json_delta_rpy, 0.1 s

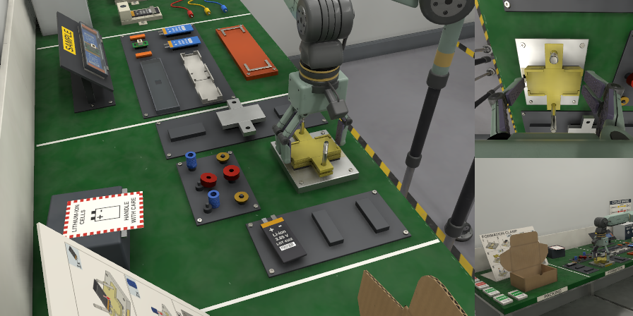R 568 288 37, 0 0 -100, 98 20 0, 100. Base. Camera 758 946 589, -6 -76 -65, -99 11 -3

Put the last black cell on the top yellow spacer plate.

{"arm": {"position": {"x": 0.3, "y": 0.7, "z": 6.5}}}
